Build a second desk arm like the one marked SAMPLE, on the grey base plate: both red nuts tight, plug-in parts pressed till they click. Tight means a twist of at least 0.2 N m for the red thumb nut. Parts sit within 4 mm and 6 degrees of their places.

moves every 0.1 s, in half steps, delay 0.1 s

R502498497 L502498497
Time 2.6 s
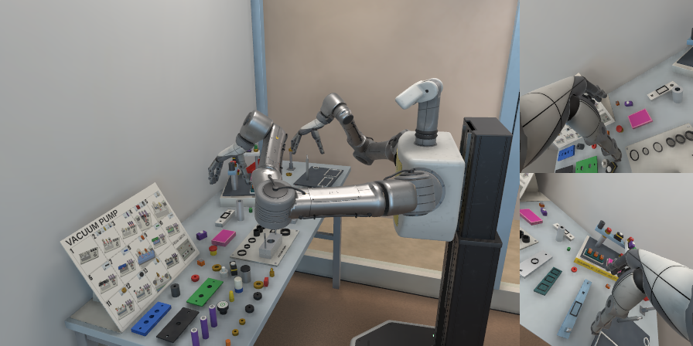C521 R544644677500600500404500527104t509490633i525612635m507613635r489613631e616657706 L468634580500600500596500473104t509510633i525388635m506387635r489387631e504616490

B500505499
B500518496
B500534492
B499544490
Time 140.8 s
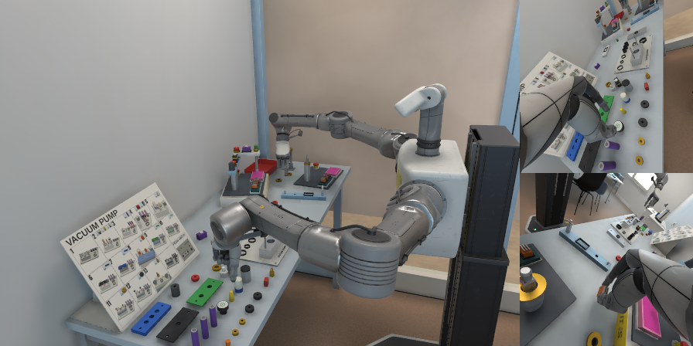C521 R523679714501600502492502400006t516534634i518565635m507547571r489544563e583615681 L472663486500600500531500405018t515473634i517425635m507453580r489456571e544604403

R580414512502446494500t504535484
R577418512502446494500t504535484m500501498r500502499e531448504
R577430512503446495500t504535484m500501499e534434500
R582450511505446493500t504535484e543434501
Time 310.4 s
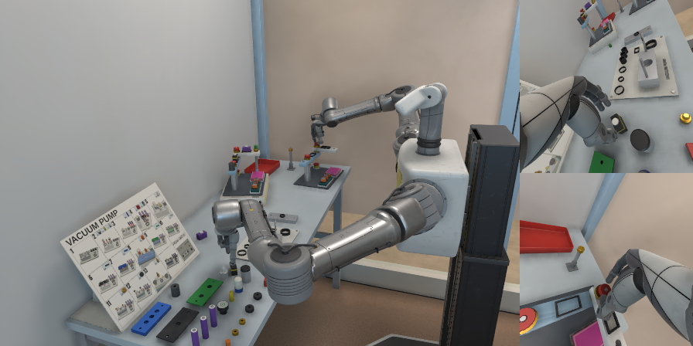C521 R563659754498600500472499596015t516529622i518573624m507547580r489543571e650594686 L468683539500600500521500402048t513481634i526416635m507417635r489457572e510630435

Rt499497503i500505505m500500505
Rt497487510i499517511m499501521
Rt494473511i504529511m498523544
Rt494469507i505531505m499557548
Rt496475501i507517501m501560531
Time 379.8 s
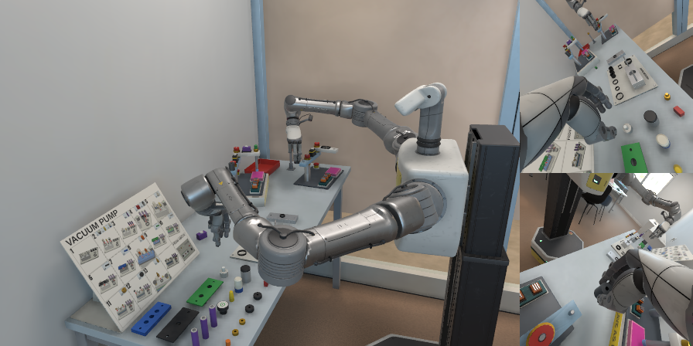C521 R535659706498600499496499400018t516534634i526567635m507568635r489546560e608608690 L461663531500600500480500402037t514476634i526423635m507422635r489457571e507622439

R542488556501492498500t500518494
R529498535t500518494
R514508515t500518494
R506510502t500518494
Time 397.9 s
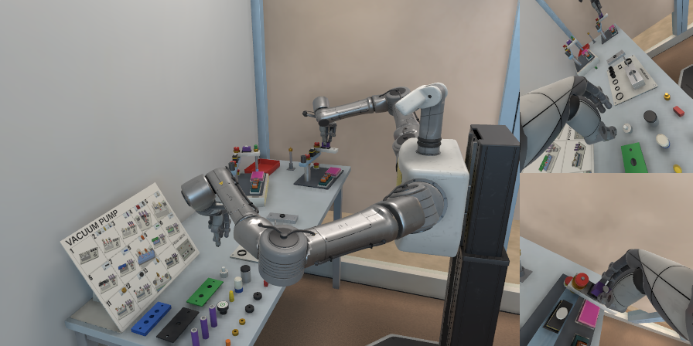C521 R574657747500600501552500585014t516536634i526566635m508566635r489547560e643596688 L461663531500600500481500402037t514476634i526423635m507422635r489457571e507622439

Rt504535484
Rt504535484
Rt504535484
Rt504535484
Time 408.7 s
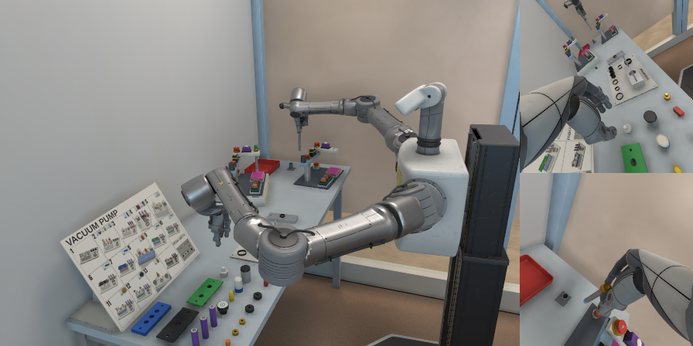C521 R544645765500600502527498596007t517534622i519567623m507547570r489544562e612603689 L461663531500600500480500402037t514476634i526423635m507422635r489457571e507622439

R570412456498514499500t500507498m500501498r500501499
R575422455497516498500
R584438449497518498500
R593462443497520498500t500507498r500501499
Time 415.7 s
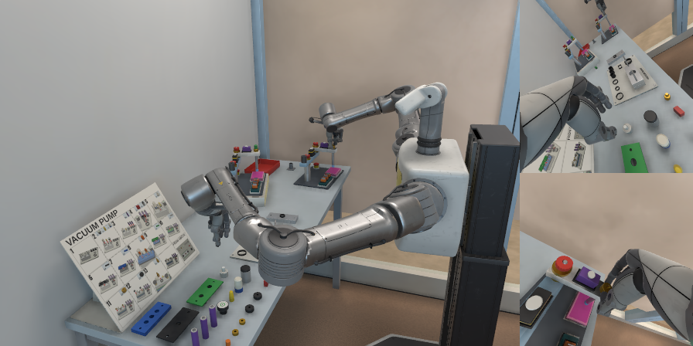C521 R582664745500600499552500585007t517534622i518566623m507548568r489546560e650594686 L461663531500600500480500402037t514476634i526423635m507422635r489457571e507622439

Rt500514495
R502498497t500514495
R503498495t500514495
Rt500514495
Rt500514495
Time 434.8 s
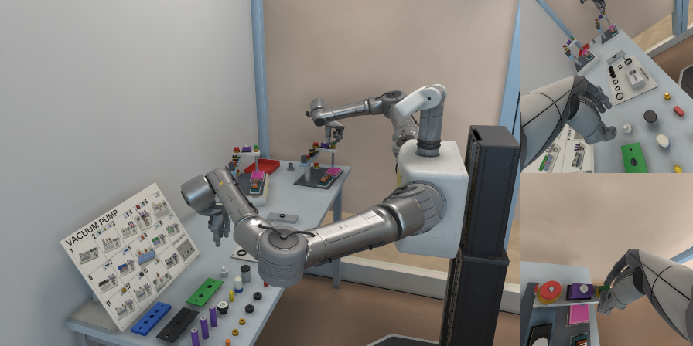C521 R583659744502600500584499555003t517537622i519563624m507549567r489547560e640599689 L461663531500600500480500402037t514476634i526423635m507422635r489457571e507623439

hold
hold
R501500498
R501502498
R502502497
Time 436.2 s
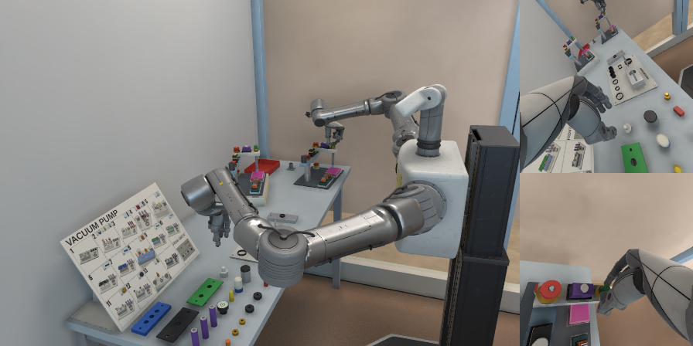C521 R583659744502600500584499555005t517535622i519564624m507549567r489547559e640599689 L461663531500600500480500402037t514476634i526423635m507422635r489457571e507623439

Rt500499500i500501500
Rt499496500i499504500
Rt499493500i499508500m500499505r500498505
Ri499506500m500499506r500497507
R499498497t500498500m499501508r500498508
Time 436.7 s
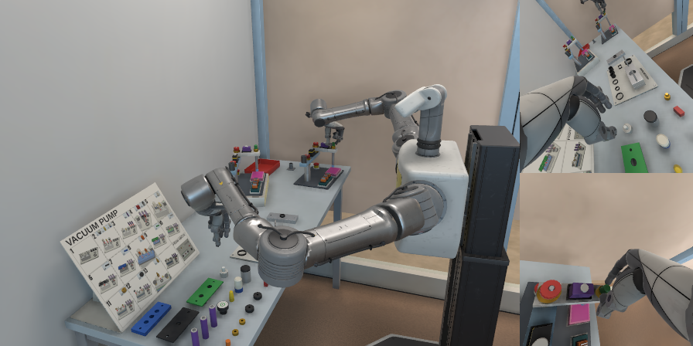C521 R583660744502600500584499555013t516530622i518570624m507548570r489546562e640599689 L461663531500600500480500402037t514476634i526423635m507422635r489457571e507623439

R499494497m499500507r500499506
R501486498m500500506r500499505
R502472497m500500502
R502452497m500500502
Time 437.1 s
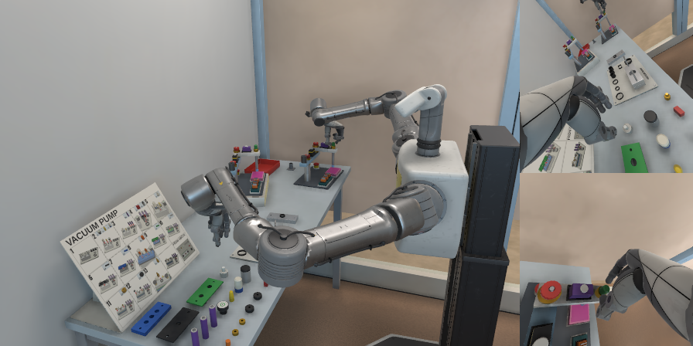C521 R583658744502600500584499555015t516529622i518572624m507548578r489543570e640599689 L461663531500600500480500402037t514476634i526423635m507422635r489457571e507623439

R502436497
R501430498e492486497
R501432498m500499501
R499442497
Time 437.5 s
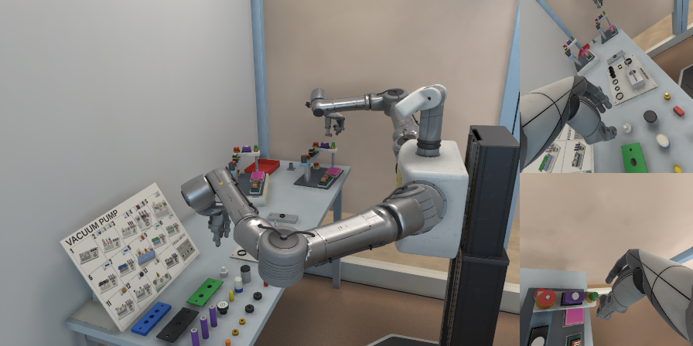C521 R583646744501600500584499555015t516529622i518572624m507548579r489543571e640597688 L461663531500600500480500402037t514476634i526423635m507422635r489457571e507623439

R502458497
R501472498
R501482498e491492499
hold
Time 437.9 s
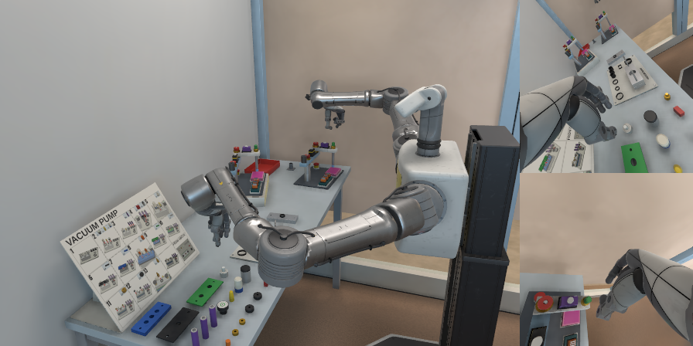C521 R583638744502600500584499555014t516529622i518572624m507547580r489543571e640595688 L461663531500600500480500402037t514476634i526423635m507422635r489457571e507623439

R502494497
hold
hold
hold
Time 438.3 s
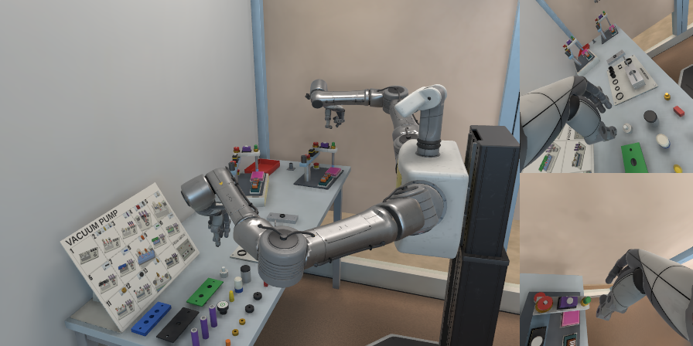C521 R583637744502600500584499555014t516529622i518572624m507547580r489543571e640594688 L461663531500600500480500402037t514476634i526423635m507422635r489457571e507623439

hold
hold
hold
hold
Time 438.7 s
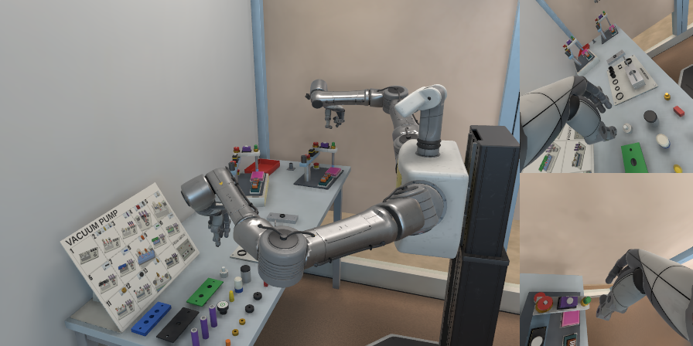C521 R583637744502600500584499555014t516529622i518572624m507547580r489543571e640594688 L461663531500600500480500402037t514476634i526423635m507422635r489457571e507623439

hold
hold
hold
hold
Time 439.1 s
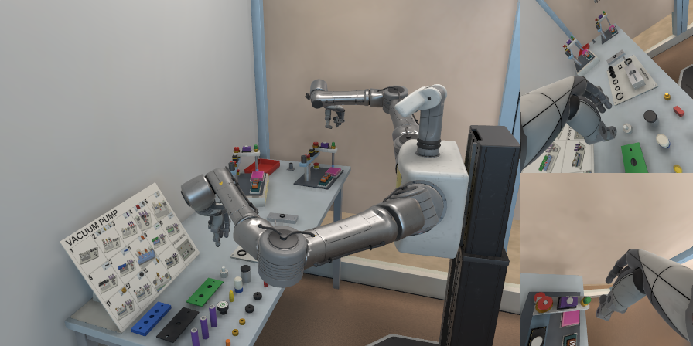C521 R583637744502600500584499555014t516529622i518572624m507547580r489543571e640594688 L461663531500600500480500402037t514476634i526423635m507422635r489457571e507623439

done
